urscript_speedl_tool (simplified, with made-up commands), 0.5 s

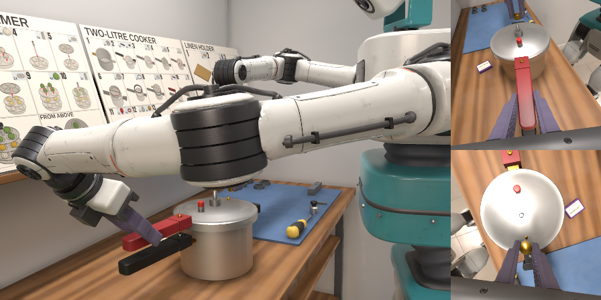R 11 232 909, 0 100 0, -58 0 82, 24. L -151 271 691, 41 71 57, 81 0 -59, 30. Base. Camera 412, 0 16 99, 100 3 0

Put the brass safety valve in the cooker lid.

right: speedl(in_tool([0.023, -0.001, 0.013, 0.00, 0.00, 0.00]), a=5)
right: rq_move(254)
left: speedl(in_tool([0.000, 0.000, 0.000, 0.00, 0.00, 0.00]), a=5)
left: rq_move(255)
set_base([0.000, 0.000, 0.000])
